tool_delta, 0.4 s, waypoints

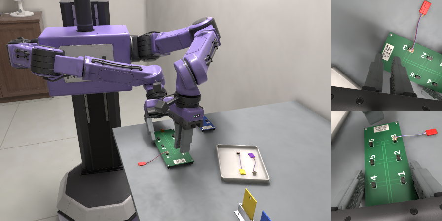R 8 498 752, 24 63 -74, -95 0 -31, 79. L 50 461 648, -7 99 -13, -51 8 86, 17. Camera 519, 1 48 88, 100 -1 0

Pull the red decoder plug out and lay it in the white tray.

R493501508500498500490 L530538517490488524500
